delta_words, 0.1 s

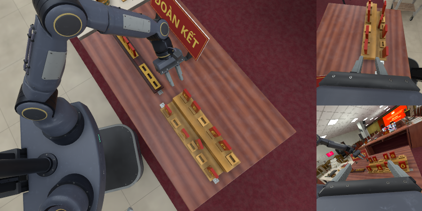R -50 593 -184, 47 7 88, 80 39 -45, 110. L 53 726 303, 34 79 -51, -83 0 -55, 36. Camera 894, -3 97 26, 100 3 0

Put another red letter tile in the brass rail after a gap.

R right 0 tipaway 0 L right 35 up 3 near 34 tipaway 0
